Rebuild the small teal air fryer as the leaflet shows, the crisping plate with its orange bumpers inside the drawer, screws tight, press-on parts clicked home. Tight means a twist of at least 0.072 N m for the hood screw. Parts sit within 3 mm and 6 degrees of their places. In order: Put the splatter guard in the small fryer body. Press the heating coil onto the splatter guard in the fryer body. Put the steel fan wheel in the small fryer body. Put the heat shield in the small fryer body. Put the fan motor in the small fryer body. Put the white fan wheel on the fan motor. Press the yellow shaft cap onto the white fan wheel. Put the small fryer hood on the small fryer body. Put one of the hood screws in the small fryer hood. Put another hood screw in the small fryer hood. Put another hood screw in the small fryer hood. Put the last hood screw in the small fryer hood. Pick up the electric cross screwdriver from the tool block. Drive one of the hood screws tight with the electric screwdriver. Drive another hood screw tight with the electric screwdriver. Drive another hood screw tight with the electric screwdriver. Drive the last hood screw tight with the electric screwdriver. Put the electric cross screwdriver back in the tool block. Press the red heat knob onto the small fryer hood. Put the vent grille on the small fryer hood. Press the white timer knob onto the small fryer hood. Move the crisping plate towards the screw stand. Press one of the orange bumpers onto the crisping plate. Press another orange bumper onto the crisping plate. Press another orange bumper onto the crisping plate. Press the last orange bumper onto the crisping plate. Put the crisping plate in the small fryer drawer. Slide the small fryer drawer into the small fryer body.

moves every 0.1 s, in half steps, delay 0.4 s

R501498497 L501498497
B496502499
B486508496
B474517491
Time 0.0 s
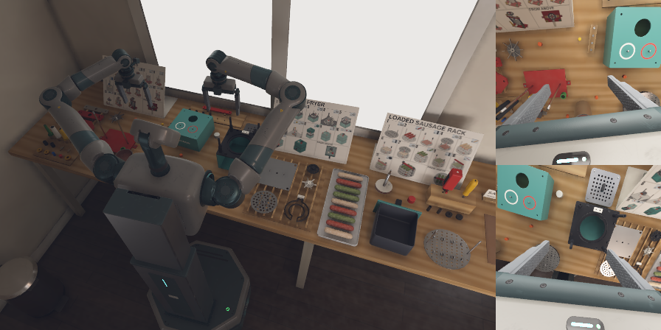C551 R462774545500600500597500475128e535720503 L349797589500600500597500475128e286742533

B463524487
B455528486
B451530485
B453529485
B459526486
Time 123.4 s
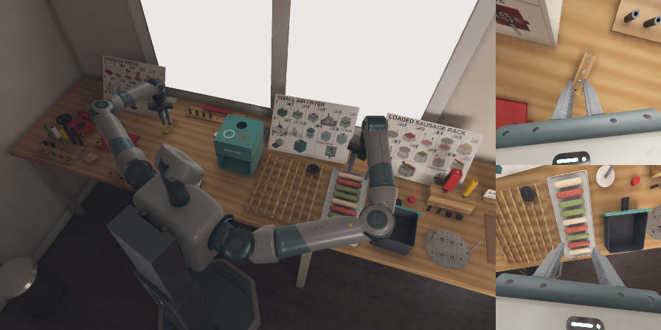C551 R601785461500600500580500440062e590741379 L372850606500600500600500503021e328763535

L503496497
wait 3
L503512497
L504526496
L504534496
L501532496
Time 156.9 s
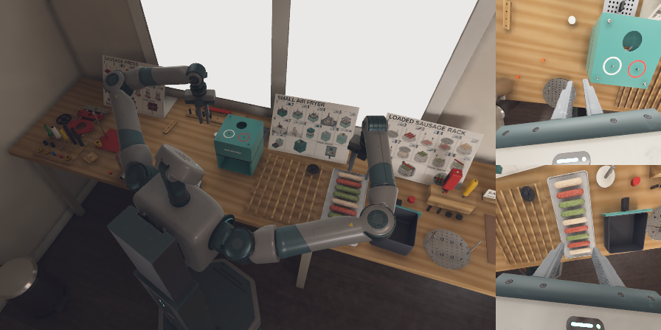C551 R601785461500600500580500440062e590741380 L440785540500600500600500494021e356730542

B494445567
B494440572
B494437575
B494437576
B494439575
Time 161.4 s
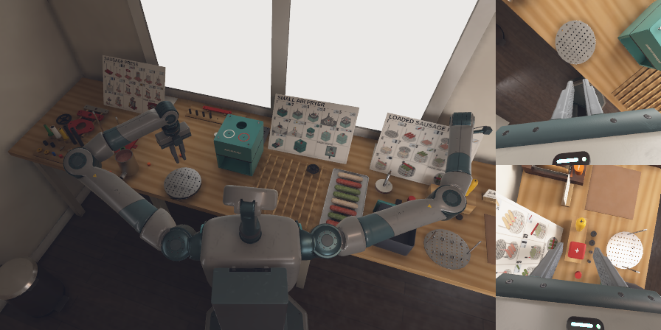C551 R714799474534593489470500405068e657756406 L419785484500600500584500554021e350730435

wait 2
R496496499
R494496499
R492496499
R494496499
hold
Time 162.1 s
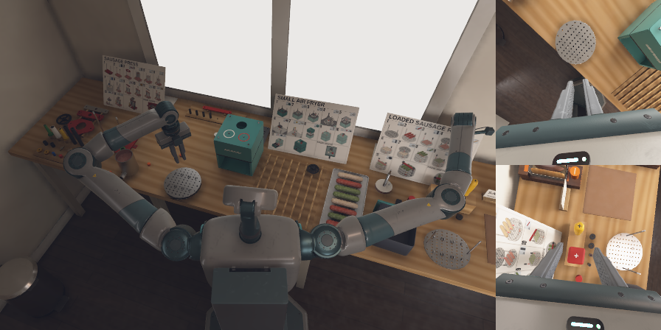C551 R716800474535593487468500405068e656755407 L419785484500600500584500554021e350730435

hold
R498520498502502500500
R498548500502504500500
R498584500
R498604500
R498608498
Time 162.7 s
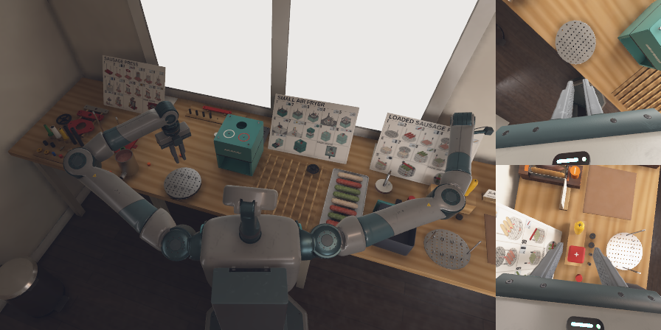C551 R715799474535593488468500405068e656755407 L419785484500600500584500554021e350730435

R497596496
R497578496
R496562499
R498540498
hold
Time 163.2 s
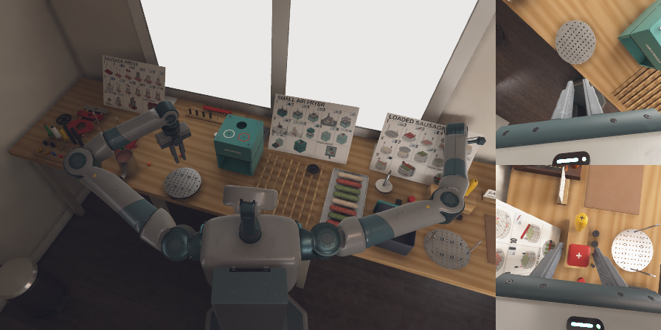C551 R715816475536593487466500406068e657761405 L419785484500600500584500554021e350730435

hold
R498496498500500500460
R498496498500500500460
R498496498500500500460
R497496496500500500490
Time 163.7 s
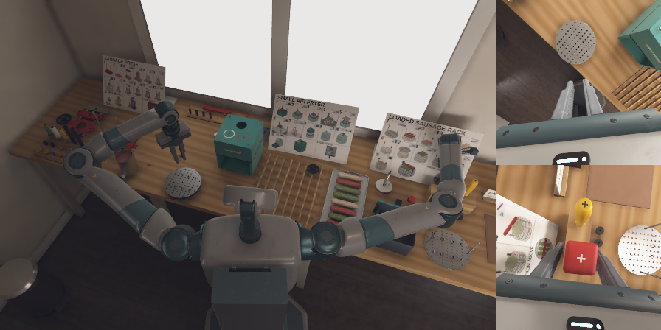C551 R715829475535593487466500406068e657764405 L419785484500600500584500554021e350730435

R497496496500500500490
R497496496500500500490
hold
hold
hold
